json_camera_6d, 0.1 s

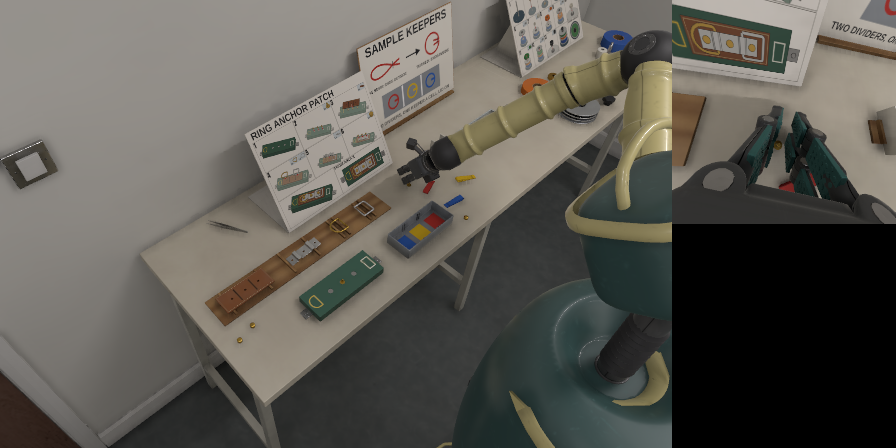R 214 -150 1591, -32 14 94, 85 -41 35, 15. Camera 1943, 0 -66 -75
{"arm": {"position": [0.214, -0.150, 1.591], "rotation": [-0.429, -0.903, -0.011, 0.845, -0.406, 0.348], "gripper": 0.015}}

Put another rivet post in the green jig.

{"arm": {"position": [0.214, -0.147, 1.595], "rotation": [-0.428, -0.904, -0.012, 0.845, -0.405, 0.349], "gripper": 0.015}}
